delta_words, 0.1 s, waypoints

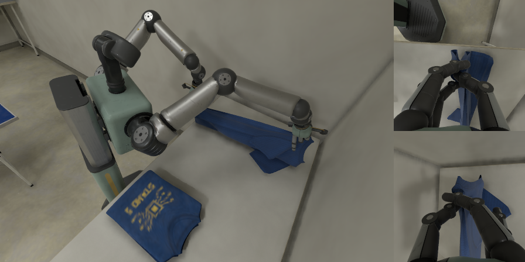R 567 682 628, 53 80 28, -34 50 -80, 0, tips 0 -5 143, 23 -20 135, 0 13 147, -23 77 145. L 48 776 908, 1 100 1, 58 -1 82, 0, tips 0 -3 140, 23 10 139, 0 -20 148, -23 5 142. Base. Camera 942, 5 74 67, 100 -7 0

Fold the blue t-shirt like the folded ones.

R right 6 up 15 away 18 tipaway 1 ccw 1 tipright 1 close 1t500525482i500500500m500471486r500501499 L right 2 up 6 away 8 tipaway 0t500481485i500500499m500524491r500507496 B500500500
